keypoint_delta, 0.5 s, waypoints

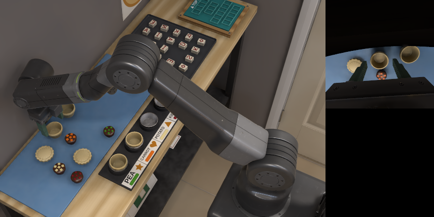R -345 1166 838, -1 100 0, 48 0 88, 66. Base. Camera 1226, 0 79 61, 100 0 0

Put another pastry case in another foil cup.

R500518500
